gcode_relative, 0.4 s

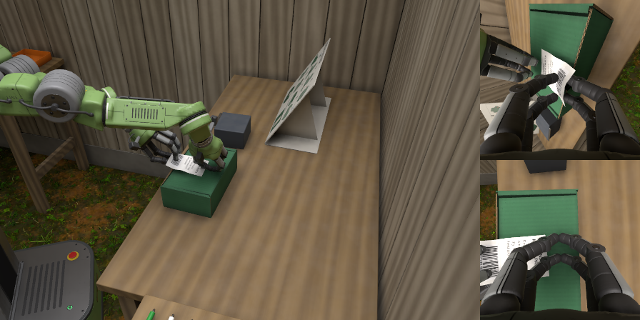R 715 -190 884, 26 37 -89, 83 -56 1, 0, tips 19 -8 145, 18 5 146, -18 7 144, -18 -5 144. L 603 -134 893, 67 -26 -69, -65 25 -72, 8, tips 18 13 146, 18 -10 146, -18 -10 145, -18 12 146. Base. Camera 534 -1131 1640, 21 76 -61, 96 -27 0

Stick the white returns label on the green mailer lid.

T1 G91 G1 X0.3 Y-0.3 Z-0.4
T1 M100 (middle) 0.0 1.0 -0.1
T1 M100 (ring) 0.0 -0.7 0.9
T2 G91 G1 X0.0 Y-0.1 Z0.0 A0.0 B0.0 C0.0 S7.9
T2 M100 (thumb) 0.0 1.2 -0.1
T2 M100 (index) 0.0 -1.4 0.0
T2 M100 (ring) 0.0 1.4 1.3
